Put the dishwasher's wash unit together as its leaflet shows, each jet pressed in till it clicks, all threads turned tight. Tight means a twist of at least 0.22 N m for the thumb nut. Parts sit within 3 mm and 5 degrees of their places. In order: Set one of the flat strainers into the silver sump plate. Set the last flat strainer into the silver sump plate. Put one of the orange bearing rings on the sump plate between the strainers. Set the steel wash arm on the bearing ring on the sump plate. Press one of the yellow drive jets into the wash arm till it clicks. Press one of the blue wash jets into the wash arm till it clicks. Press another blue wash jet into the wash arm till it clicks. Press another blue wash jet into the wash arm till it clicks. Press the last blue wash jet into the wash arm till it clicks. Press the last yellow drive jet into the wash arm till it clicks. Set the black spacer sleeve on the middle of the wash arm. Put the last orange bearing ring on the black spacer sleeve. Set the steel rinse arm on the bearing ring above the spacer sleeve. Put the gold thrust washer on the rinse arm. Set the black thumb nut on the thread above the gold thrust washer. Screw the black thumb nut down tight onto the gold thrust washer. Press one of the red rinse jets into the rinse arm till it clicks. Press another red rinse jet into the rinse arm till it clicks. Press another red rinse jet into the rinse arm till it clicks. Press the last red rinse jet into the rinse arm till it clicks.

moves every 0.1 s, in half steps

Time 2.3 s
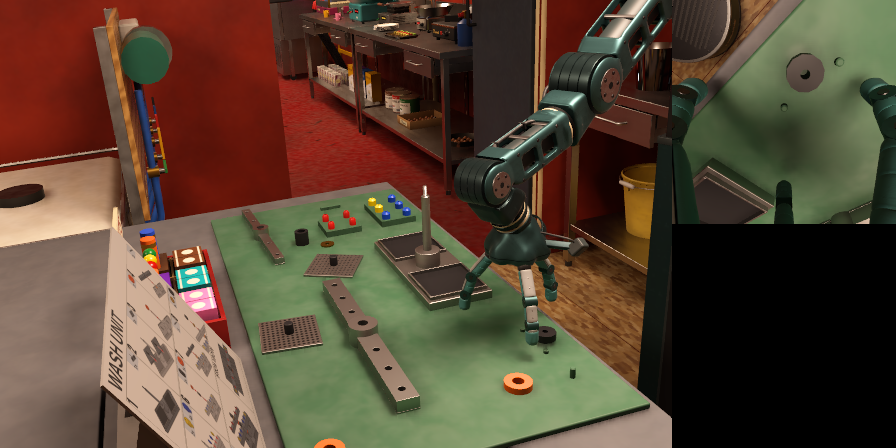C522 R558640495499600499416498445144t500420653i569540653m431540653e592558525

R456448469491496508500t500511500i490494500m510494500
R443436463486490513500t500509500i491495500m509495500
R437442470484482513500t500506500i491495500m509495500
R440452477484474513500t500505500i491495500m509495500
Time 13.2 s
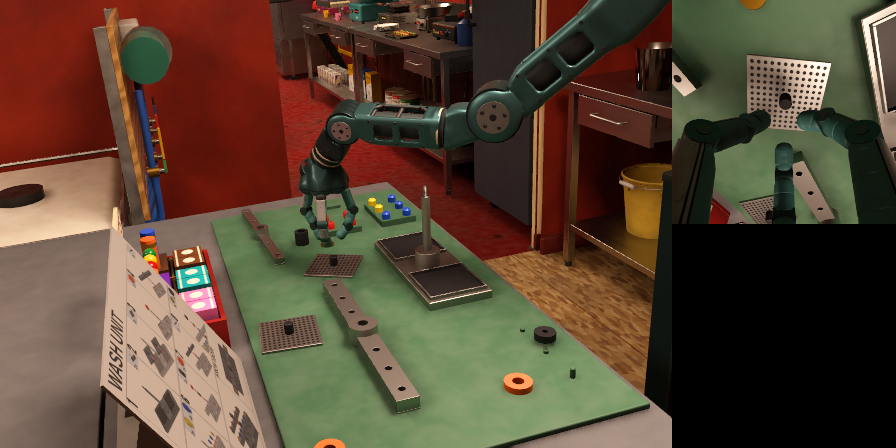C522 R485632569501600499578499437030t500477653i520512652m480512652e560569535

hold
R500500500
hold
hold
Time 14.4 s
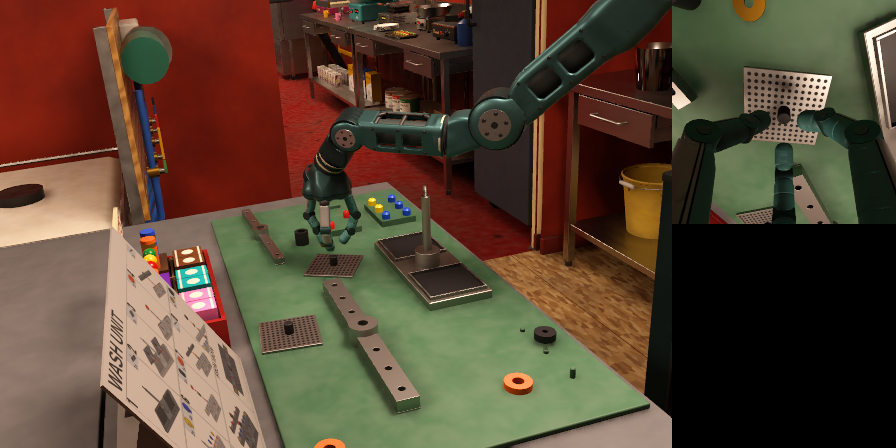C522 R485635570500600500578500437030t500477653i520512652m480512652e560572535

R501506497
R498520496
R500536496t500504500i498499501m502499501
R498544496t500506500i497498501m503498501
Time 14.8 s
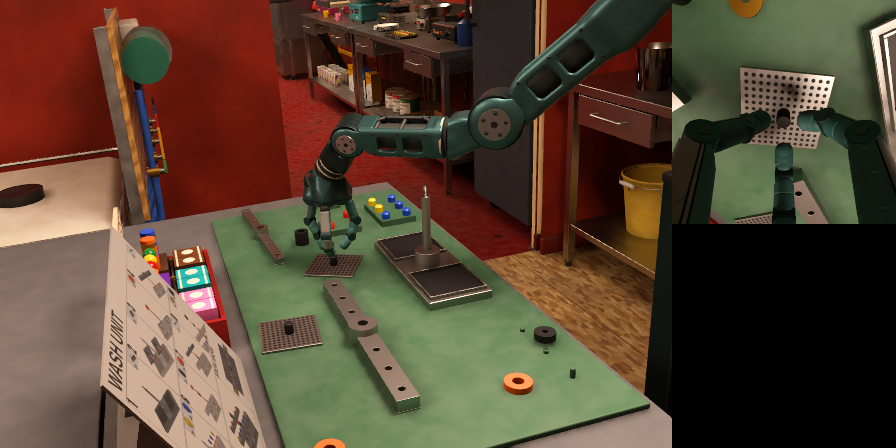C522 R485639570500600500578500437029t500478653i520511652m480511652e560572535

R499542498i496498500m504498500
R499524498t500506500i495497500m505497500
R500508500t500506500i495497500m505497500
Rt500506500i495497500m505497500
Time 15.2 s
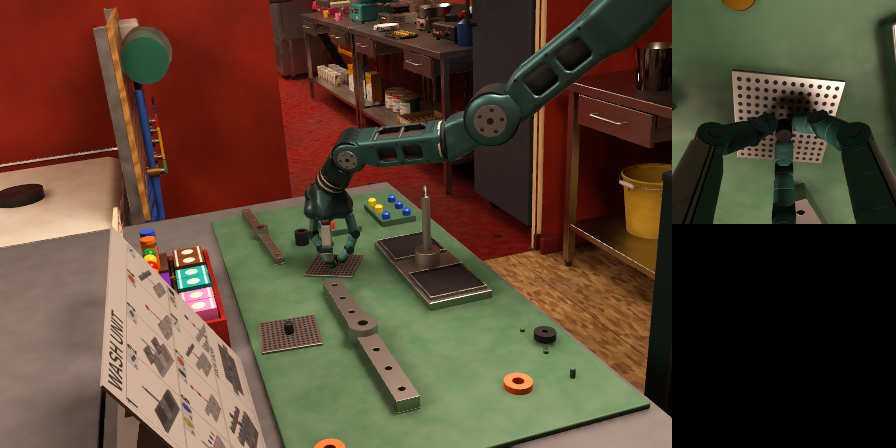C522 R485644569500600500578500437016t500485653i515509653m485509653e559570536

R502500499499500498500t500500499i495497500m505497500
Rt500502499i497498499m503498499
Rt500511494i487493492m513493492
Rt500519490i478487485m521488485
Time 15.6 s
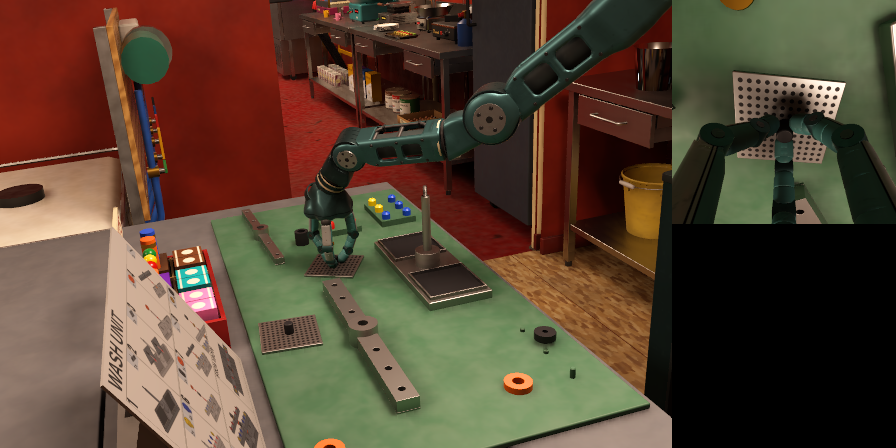C522 R485644569501600500578499437011t500487652i513507653m488507653e558570536

Rt500522487i474485480m526485480
Rt500521488
hold
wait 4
R498498501
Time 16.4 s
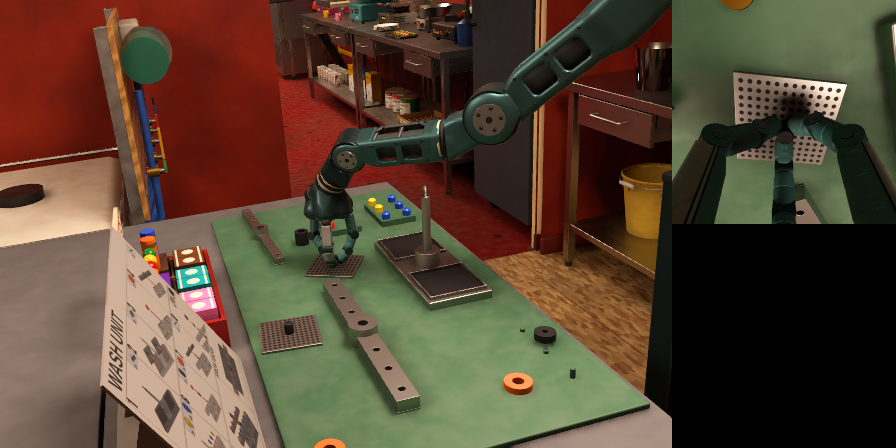C522 R485645569501600500578499437009t500488652i512507652m488507652e558570536

hold
hold
hold
R500496500
R502486499e504494500
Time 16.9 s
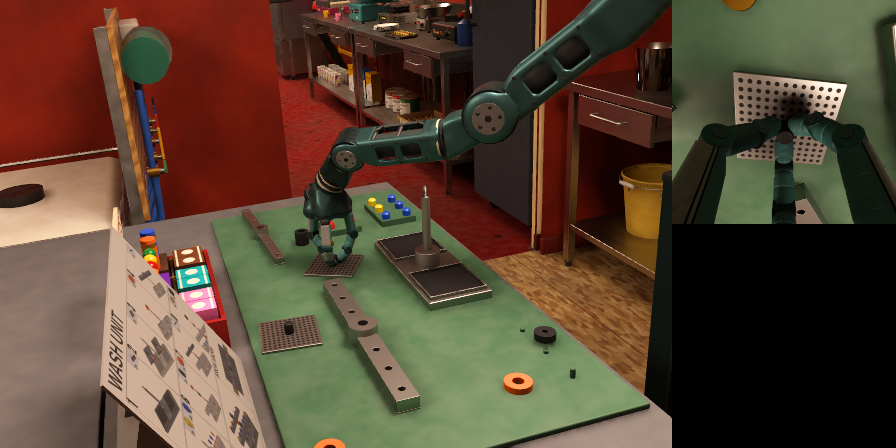C522 R485644569501600500578499437009t500488652i512507652m488507652e558570536

R502472499e504478500
R500462500e503462501
R500464500e500462500
R502476499e500476500
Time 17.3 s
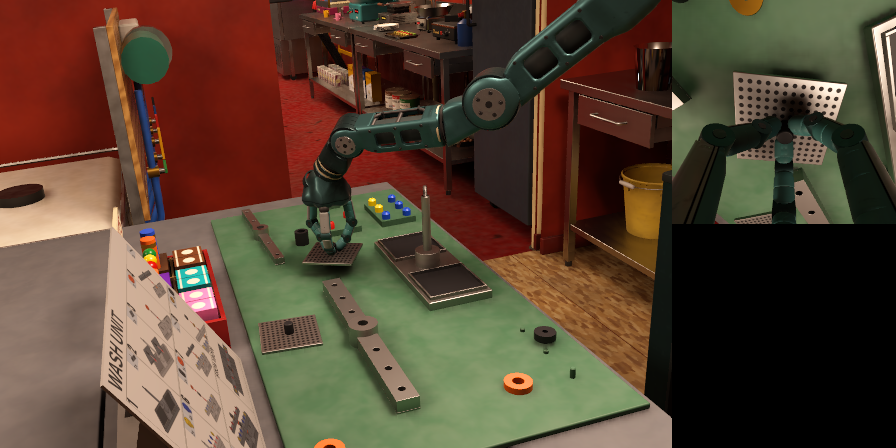C522 R485637569500600500578500437009t500488652i512507652m488507652e558564536

hold
hold
hold
hold
hold
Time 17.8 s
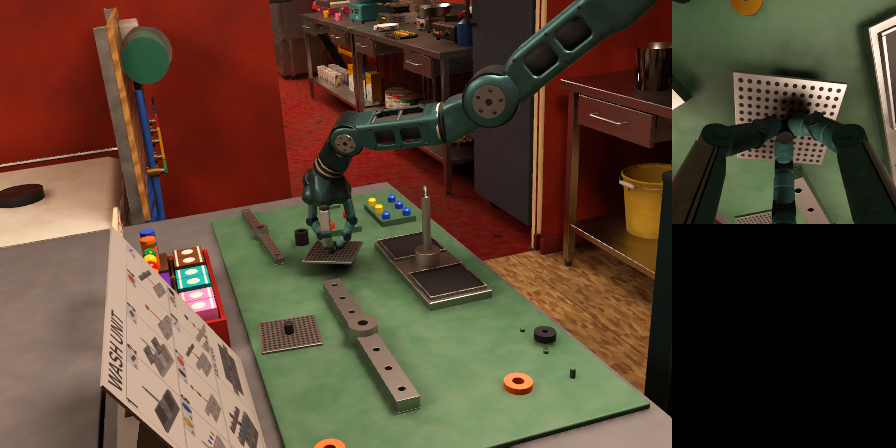C522 R485637569501600500578499437009t500488652i512507652m488507652e558563536

R510496502500506500500
R522494506500516500500
R536492509500526500500
R545488509501532502500
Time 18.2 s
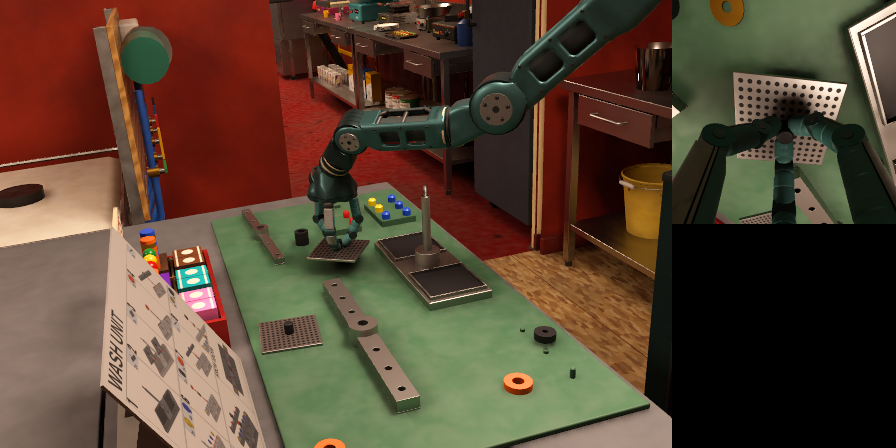C522 R489636570501600500571499430009t500488652i512507652m488507652e562567535

R550486509501536502500
R552486510500538500500
R550488511499538498500
R550490511499536498500
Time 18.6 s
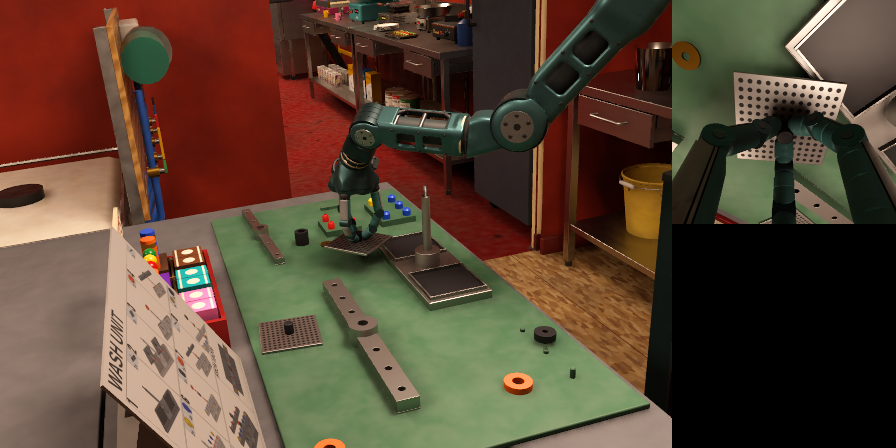C522 R499634573500600500550500414009t500488652i512507652m488507652e570574533

R550490511500536500500
R552490510500536500500
R552492510499536498500
R552494510499536498500
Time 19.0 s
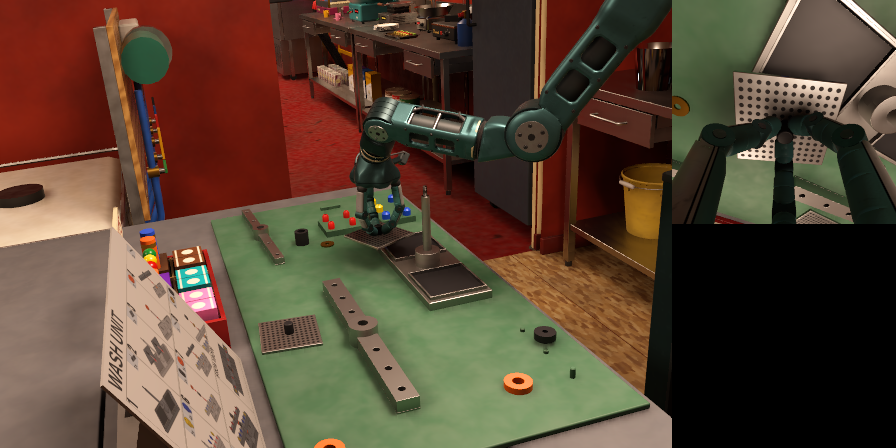C522 R510632575499600500526500404009t500488652i512507652m488507652e575578532

R552496510500538500500
R552500510500538500500
R548504510500536500500
R545512509499532498500
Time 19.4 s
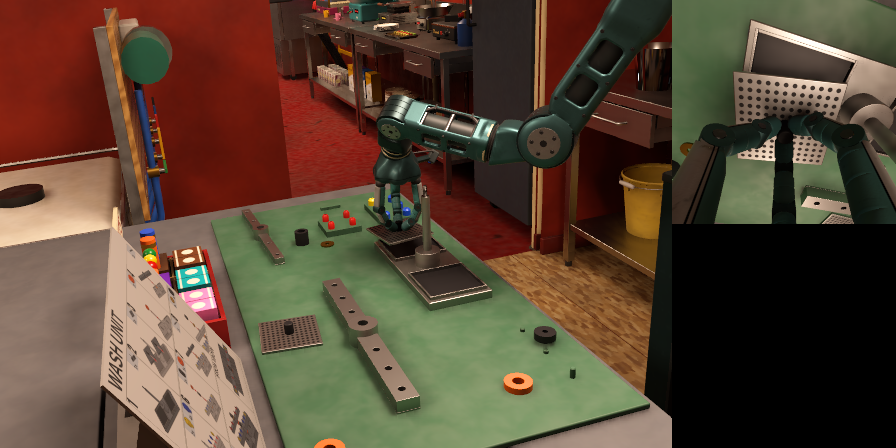C522 R520632577499600500500500400009t500488652i512507652m488507652e580581531

R531520506501526497500
R516528502499518498500
R504520500500508500500t500520489i475485481m525484481
hold
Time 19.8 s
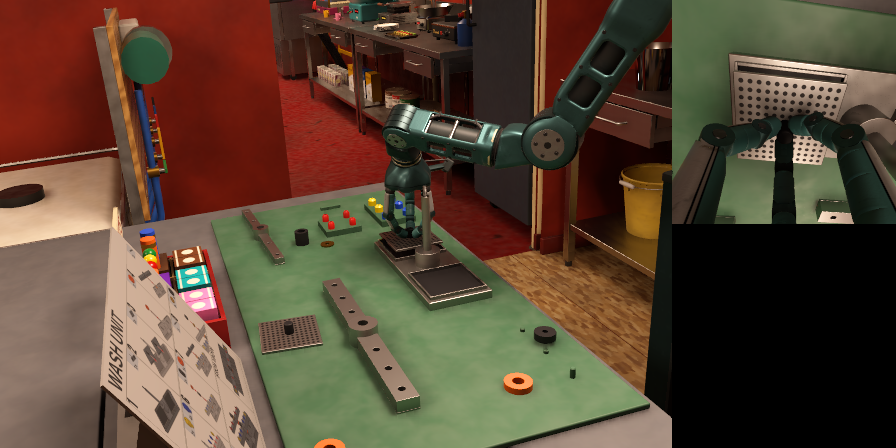C522 R525637578499600499486499401009t500488652i512507652m488507652e582581531

Ri475485481m525484481
Ri475485481m525484481
Ri475485481m525484481
Ri475485481m525484481
R500502500i475485481m525484481
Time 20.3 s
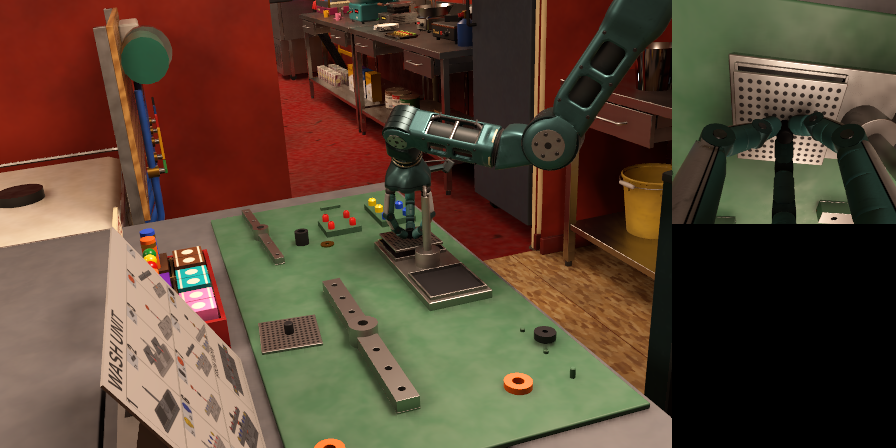C522 R525637578499600500486500401009t500488652i512507652m488507652e582581531

R502508499502502499500i475484481m525484481
R501514497i475484481m525484481
R501520497i475484481m525484481
R500518500i475484481m525484481
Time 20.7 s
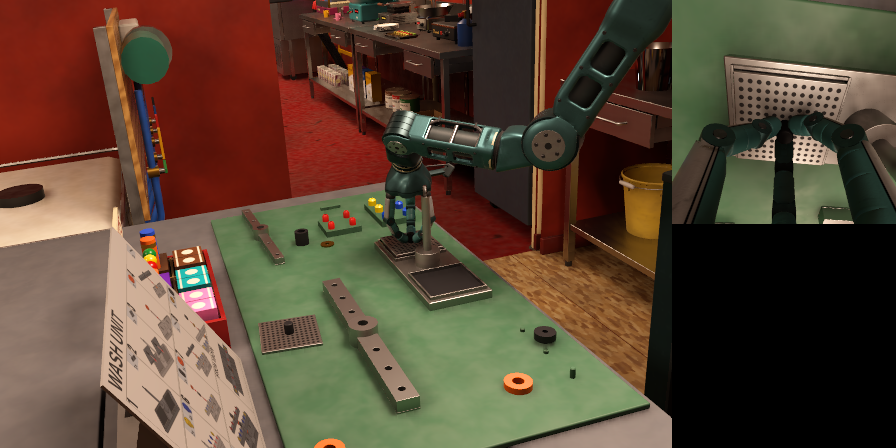C522 R525639578500600501485500401009t500488652i512507652m488507652e582582531

Ri475484481m525484480
R500500500i475484481m525484480
Ri475484481m525484480
Ri475484481m525484481
Ri475484481m525484481
Ri475484481m525484481
R502500499i475484481m525484481
Ri475484481m525484481
Ri475484481m525484481
Ri475484481m525484480
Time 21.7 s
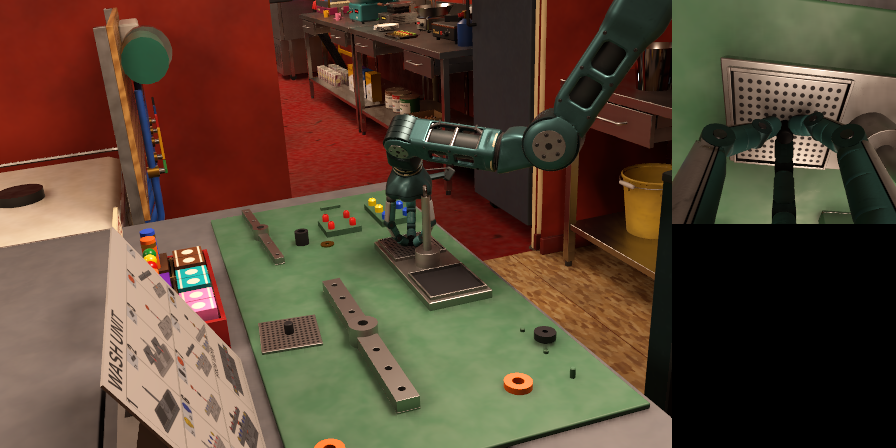C522 R525641578500600501485501401011t500487652i513507652m488507652e582582531

Rt500519489i475484481m525484480
Rt500515492i481488486m520487486
Rt500505497i493496496m507495496
Rt500499500i501500500m499500500
Rt500499500
R500502500t500499500i501501500m499501500
Rt500498500i501501500m499501500
Rt500497500i502501500m498501500
Ri502501500
Rt500499500i502501500m498501500
Ri502501500m498501500
Ri502501500
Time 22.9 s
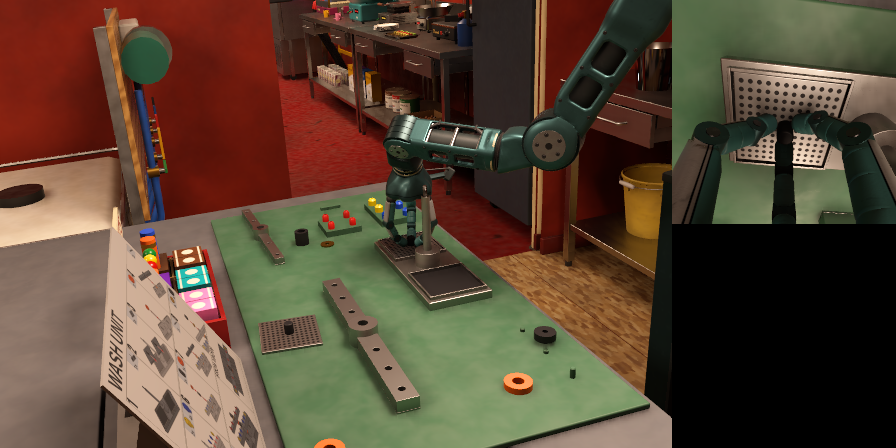C522 R525641578500600501485500401018t500483652i515509652m484509652e582582531

hold
Rm499501500
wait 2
R499482498t500493499i506503500m496502500
R496464495500498500500t500492500i506504501
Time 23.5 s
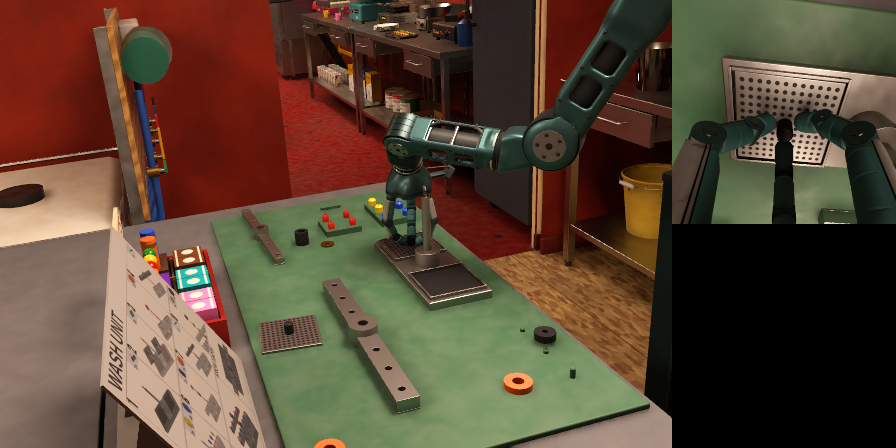C522 R525639577500600501486501401025t500480652i519511652m482510652e582582531

R475454482500490500500t500494500i504502500
R454456468499482498500i500500501
R433458450499474498500i499499500
R423464441500472500500t500501500
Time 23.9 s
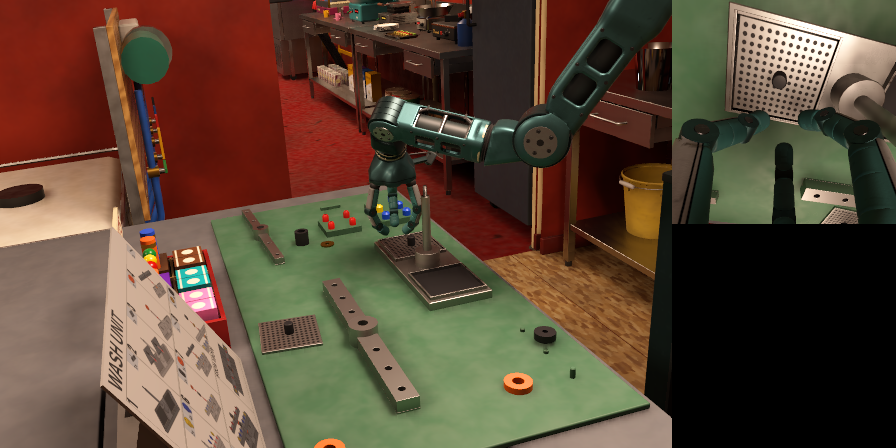C522 R515630570500600500500500400031t500476652i521512653m480512652e577579529

R417468437500470500500
R415468438500470500500
R417470437500470500500
R420470434498470501500
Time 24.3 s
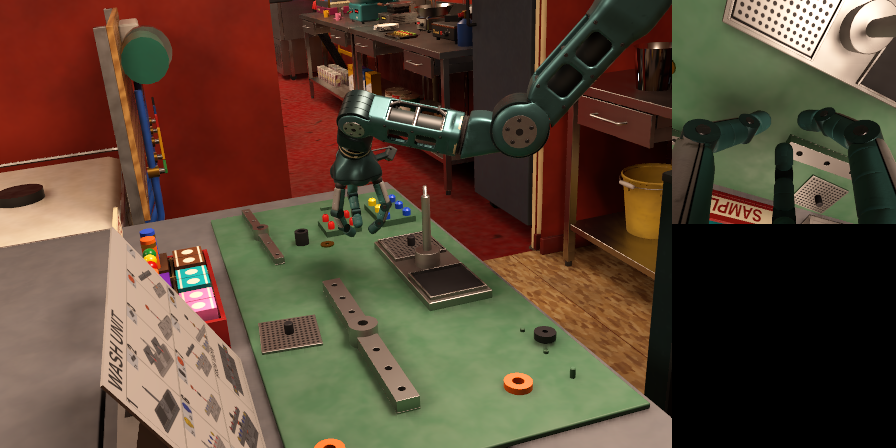C522 R498624557501600501521501402030t500477652i520512653m480512652e566573525

R425468430498470501500
R428466426498470501500
R433466424500472500500
R438464420501472502500
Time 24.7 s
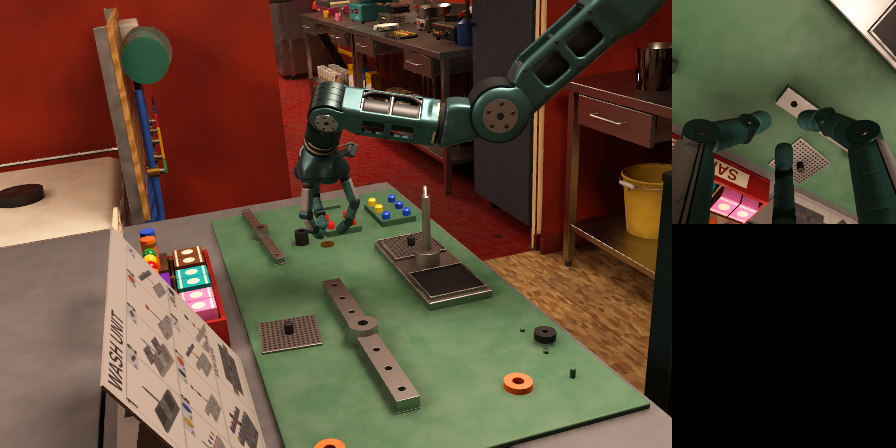C522 R483617542501600500541500409030t500477652i520512653m480512652e556565520

R443462416501470502500
R448460413498470501500
R454458411498470501500
R457458409498470501500
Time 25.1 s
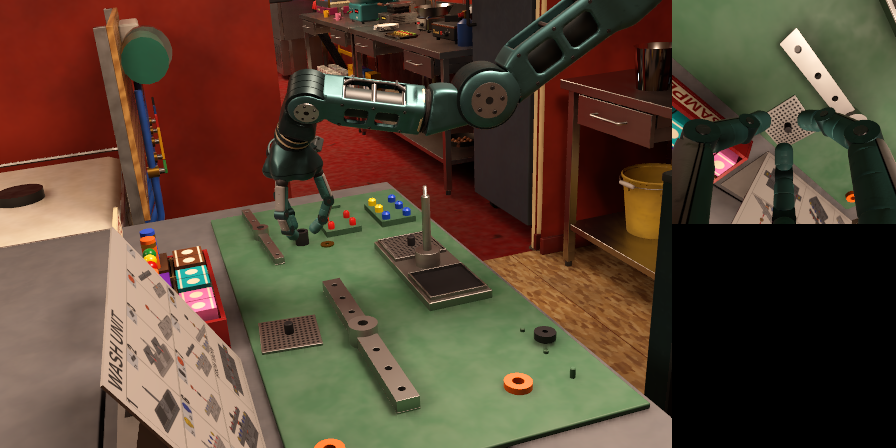C522 R473608524500600500559500419030t500477652i520512653m480512652e549557512

R463458412500472500500
R468460414500472500500
R476466428498478501500
R484474446498484501500
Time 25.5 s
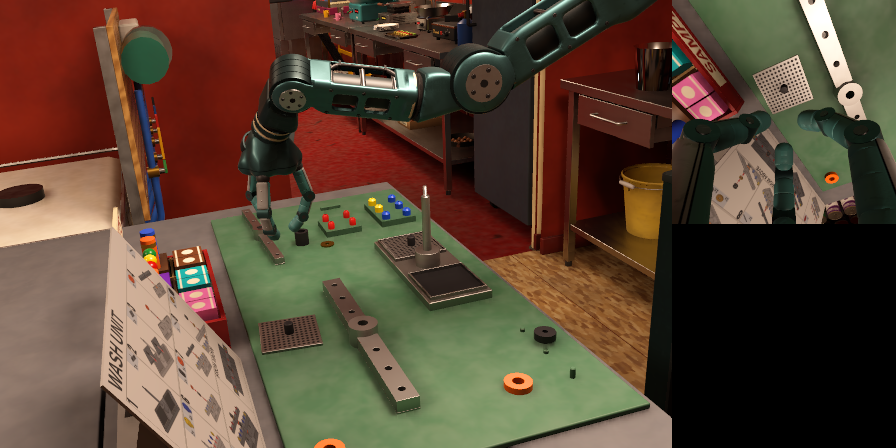C522 R466601507500600500572500431030t500477652i520512653m480512652e545549504

R492486471500492500500
R498494490500496500500
hold
hold
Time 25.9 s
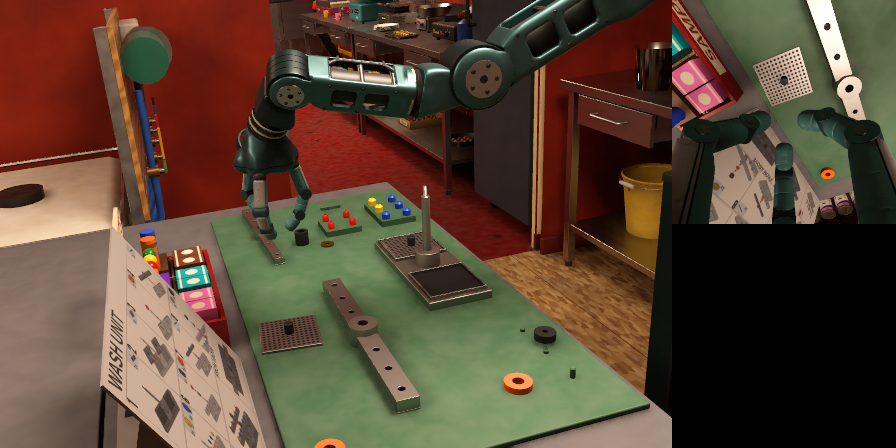C522 R466600505500600500574500433030t500477652i520512653m480512652e544547502

hold
hold
R500504500
R500512500e500512500
R500526500e500526500
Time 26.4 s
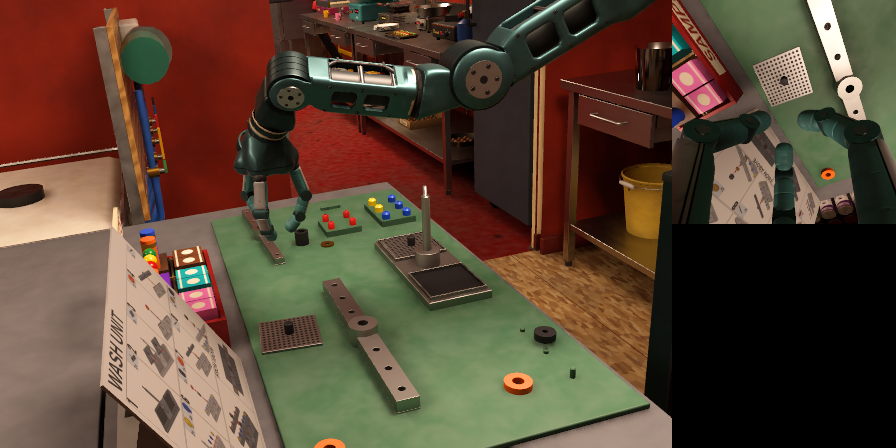C522 R466601505500600500574500433030t500477652i520512653m480512652e544548502

R500540500e500540500
R498548501e500544500
R500558500e500548500
R500554500e500546500
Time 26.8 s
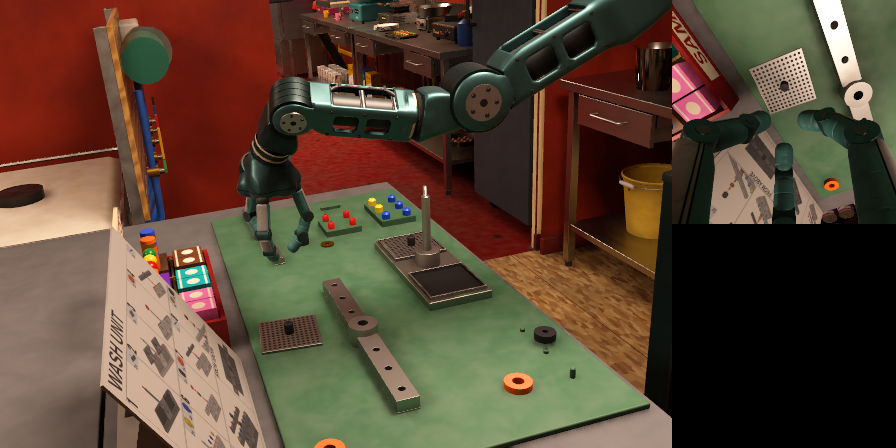C522 R466611505500600500574500433030t500477652i520512653m480512652e544556502

R500546500e500544500
R500540500e500544500
R500542500e500544500
R500542500e500546500
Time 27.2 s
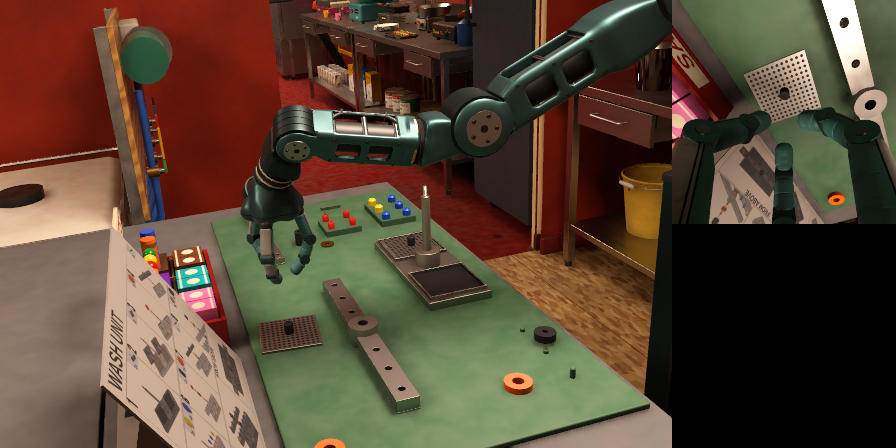C522 R466620505500600500574500433030t500477652i520512653m480512652e544566502

R500544500e500546500
R500546500e500546500
R500548500e500546500
R500546500e500546500
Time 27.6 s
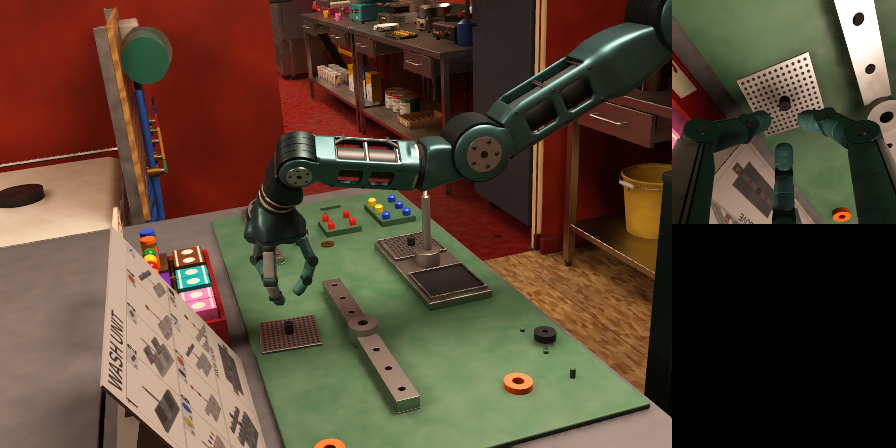C522 R466630505500600500574500433030t500477652i520512653m480512652e544575502

R500542500e500546500
R500534500e500546500
R500522500e500536500
Re500516500
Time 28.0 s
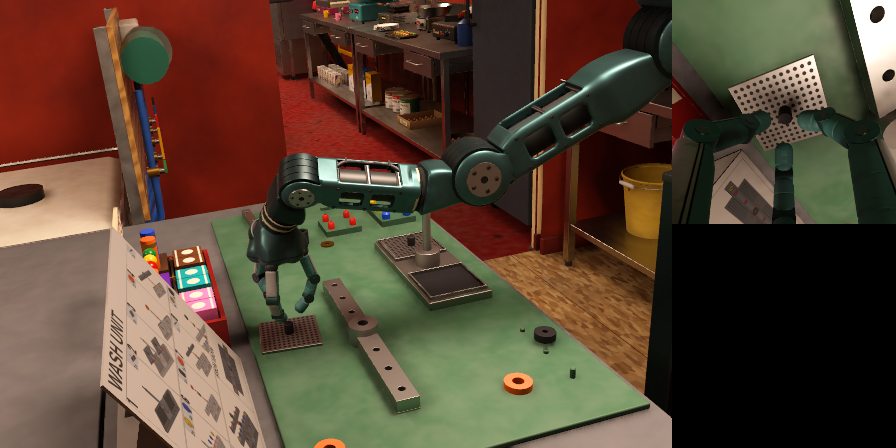C522 R466637505500600500574500433030t500477652i520512653m480512652e544584502

hold
hold
R502504499
hold
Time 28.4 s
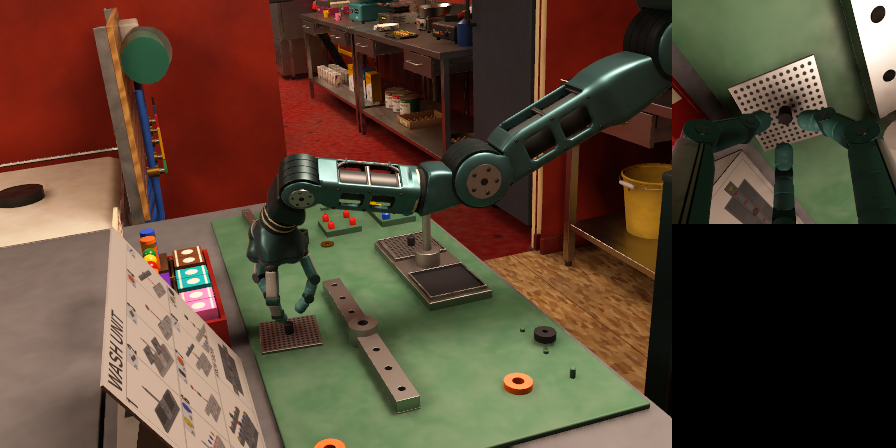C522 R466637505500600500574500433030t500477652i520512653m480512652e544584502

R500506500
R502516499
R502530499t500502500i497498500m502499500
R502538499t500504500i496497500m504498500
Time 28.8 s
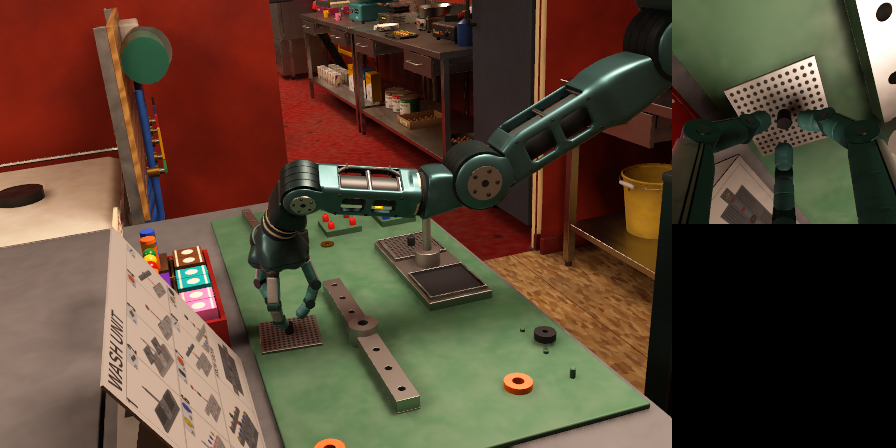C522 R466640505501600500574500433029t500478652i520511653m480511652e544585502

R500534500i496497500
R500520500t500504501i495497500m504498501
R500506500t500504501i495497500m504498501
Rt500504500i495497500m504498500
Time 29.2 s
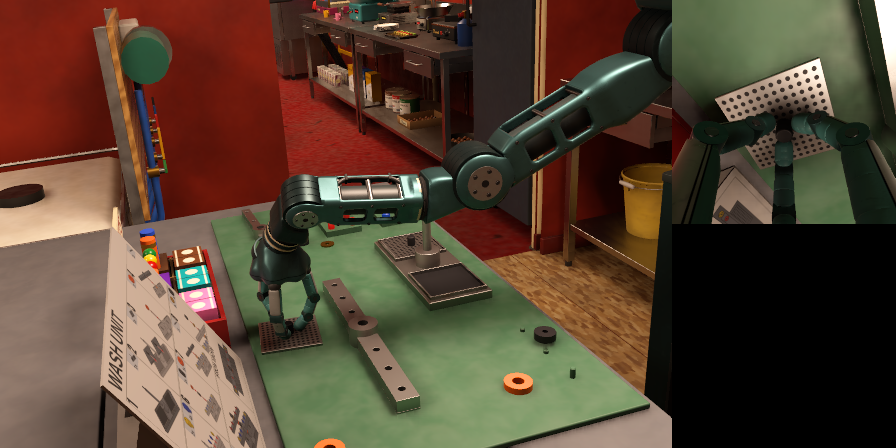C522 R466645505500600500574500433018t500483653i514508653m485509653e544585502

Rt500506500i495497500m505497500
Rt500501500i500500499m505497500
R500502500t500502499i498499499m501499499
Rt500510495i487493493m511494493
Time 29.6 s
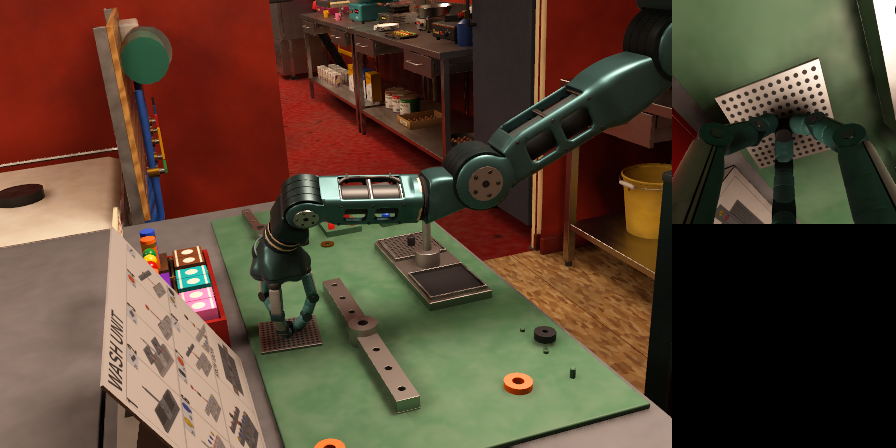C522 R466644505500600500574500433013t500484653i513508653m488507653e544585502

Rt500517491i478487487m519489487
hold
hold
Ri481489487
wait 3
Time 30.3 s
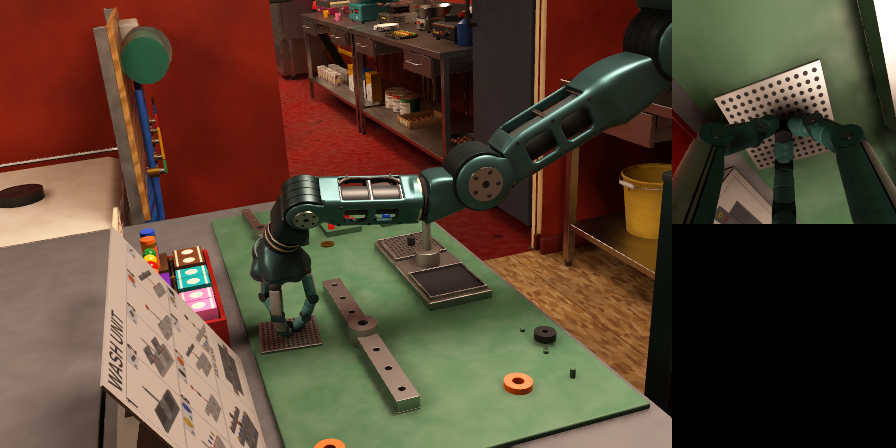C522 R466645505500600500574500433010t500486652i511506652m489507652e544585502

R500492500e503496501
R500480500e503484501
R500464500e503470501
R500452500e501462502
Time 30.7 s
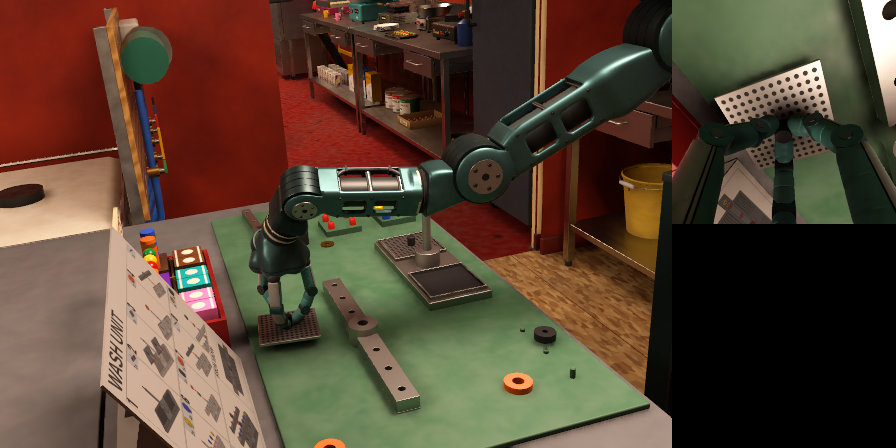C522 R466640505500600500574500433010t500486652i511506652m489507652e545582502

R500450500t500516491i480488486m519489487e501462502
R500456500t500517490i479487485m520488486e501464502
R500464500t500518490i477486484m522488485e503466501
R500466500t500519489i476486483m523487484e503466501
